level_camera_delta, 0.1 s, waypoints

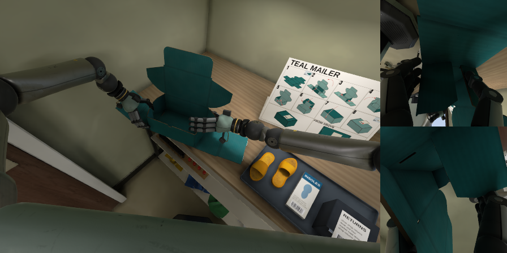R 44 556 446, -89 18 43, -46 -38 -80, 126, tips 0 -75 144, 23 77 145, 0 76 146, -23 75 146. L -201 609 492, 55 83 -7, 26 -8 96, 89, tips 0 55 145, 23 -52 147, 0 -53 147, -23 -57 146. Base. Head 6 54. Camera 1481, 0 82 58, 100 0 0

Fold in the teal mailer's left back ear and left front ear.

R498512496504500499500t500502501i500493503m500500500r500500500 L504500501500505500501t500500500i500501500m500500500r500503500 B500500500 E499500
